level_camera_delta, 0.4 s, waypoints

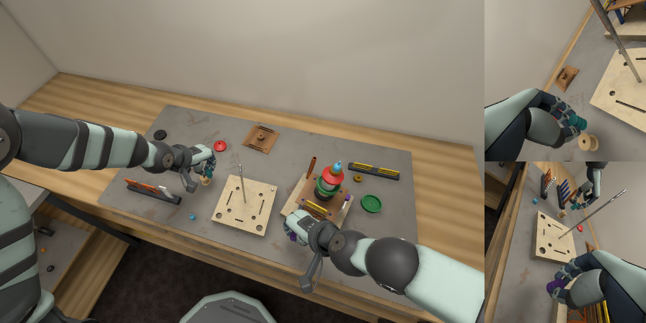R 88 571 156, 0 100 0, -52 0 86, 11, tips 13 27 104, 20 50 105, 5 50 105, -8 36 47. L -142 554 343, 0 100 0, -58 0 -81, 6, tips 12 -27 104, 20 -51 106, 5 -41 104, -9 -36 46. Base. Camera 675, -6 83 55, 100 7 0

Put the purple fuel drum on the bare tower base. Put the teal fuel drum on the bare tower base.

R433501530502500501489t501512496i499493498m500495498r500499501 L513513429499542500494t502492498i498509497m500500500r500500500 B500500500
